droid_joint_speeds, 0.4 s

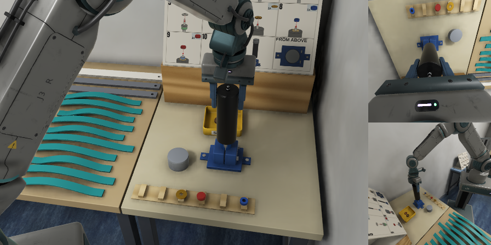R joints 60 42 6 87 -5 50 -27, 392 -478 197, 1 -1 -100, 41 91 -1, 50. Torso joints 542. Base. Camera -243 -248 762, 72 -14 -68, -24 -97 -5

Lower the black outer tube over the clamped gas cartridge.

[0.00, 0.04, -0.01, 0.01, 0.00, -0.05, 0.00, 0.64, 0.000, 0.000, 0.000, 0.000]
